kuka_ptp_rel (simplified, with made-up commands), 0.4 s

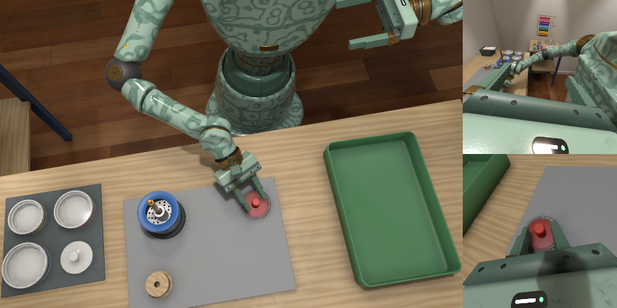R joints 63 37 -70 98 47 -50 -131, 627 -95 40, 67 42 -61, 53 -85 0, 42. L joints 64 72 -31 137 -52 50 -58, 344 113 371, 3 -98 -17, -99 -1 -13, 110. Torso joints 273. Camera 851 -173 1001, -35 3 -94, 8 100 0

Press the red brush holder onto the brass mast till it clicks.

R: PTP_REL {A1 -0.21, A2 -1.06, A3 -0.34, A4 -2.10, A5 -0.64, A6 1.41, A7 -0.85}
